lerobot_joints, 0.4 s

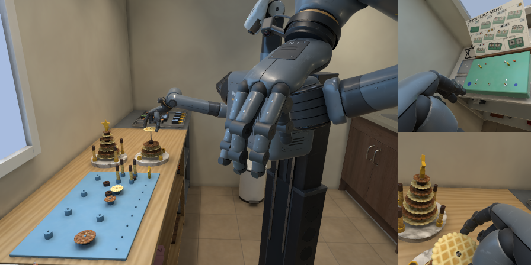R joints -44 38 47 120 45 -64 51, 281 -663 181, 29 14 -95, 43 -90 -1, 45, tips 16 4 123, 27 88 125, 6 44 66, -13 42 58. L joints 80 139 -62 114 -71 72 -160, 393 441 476, 0 0 -100, -94 -34 0, 96, tips 17 13 122, 29 -106 123, 6 -107 125, -18 -107 121. Torso joints 740. Base. Camera 599 706 596, -38 -87 -30, -92 40 1
{"right_j1.pos": -44.1, "right_j2.pos": 38.4, "right_j3.pos": 46.7, "right_j4.pos": 120.0, "right_j5.pos": 45.3, "right_j6.pos": -63.6, "right_j7.pos": 51.3, "right_grip.pos": 47, "right_thumb_x.pos": 16.4, "right_thumb_y.pos": 4.5, "right_thumb_z.pos": 123.4, "right_index_x.pos": 27.4, "right_index_y.pos": 88.5, "right_index_z.pos": 124.9, "right_middle_x.pos": 5.6, "right_middle_y.pos": 44.3, "right_middle_z.pos": 65.6, "right_ring_x.pos": -13.5, "right_ring_y.pos": 42.2, "right_ring_z.pos": 58.0, "left_j1.pos": 80.2, "left_j2.pos": 139.3, "left_j3.pos": -61.8, "left_j4.pos": 113.8, "left_j5.pos": -71.4, "left_j6.pos": 71.6, "left_j7.pos": -160.0, "left_grip.pos": 100, "left_thumb_x.pos": 16.9, "left_thumb_y.pos": 12.6, "left_thumb_z.pos": 122.0, "left_index_x.pos": 29.1, "left_index_y.pos": -106.0, "left_index_z.pos": 123.5, "left_middle_x.pos": 5.6, "left_middle_y.pos": -106.9, "left_middle_z.pos": 124.6, "left_ring_x.pos": -18.0, "left_ring_y.pos": -107.0, "left_ring_z.pos": 121.0, "t1.pos": 740.0, "forward.pos": 0.0, "left.pos": 0.0, "turn_left.pos": 0.0}

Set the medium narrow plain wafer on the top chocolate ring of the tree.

{"right_j1.pos": -42.8, "right_j2.pos": 36.1, "right_j3.pos": 42.7, "right_j4.pos": 117.4, "right_j5.pos": 41.9, "right_j6.pos": -59.8, "right_j7.pos": 50.3, "right_grip.pos": 32, "right_thumb_x.pos": 17.3, "right_thumb_y.pos": 10.7, "right_thumb_z.pos": 123.6, "right_index_x.pos": 27.4, "right_index_y.pos": 82.5, "right_index_z.pos": 125.0, "right_middle_x.pos": 5.6, "right_middle_y.pos": 44.3, "right_middle_z.pos": 65.5, "right_ring_x.pos": -13.4, "right_ring_y.pos": 42.3, "right_ring_z.pos": 57.9, "left_j1.pos": 80.2, "left_j2.pos": 139.3, "left_j3.pos": -61.8, "left_j4.pos": 113.8, "left_j5.pos": -71.4, "left_j6.pos": 71.6, "left_j7.pos": -160.0, "left_grip.pos": 100, "left_thumb_x.pos": 16.8, "left_thumb_y.pos": 12.6, "left_thumb_z.pos": 122.0, "left_index_x.pos": 29.1, "left_index_y.pos": -106.0, "left_index_z.pos": 123.5, "left_middle_x.pos": 5.6, "left_middle_y.pos": -106.9, "left_middle_z.pos": 124.6, "left_ring_x.pos": -18.0, "left_ring_y.pos": -107.0, "left_ring_z.pos": 121.0, "t1.pos": 739.9, "forward.pos": -0.1, "left.pos": 0.0, "turn_left.pos": 0.0}
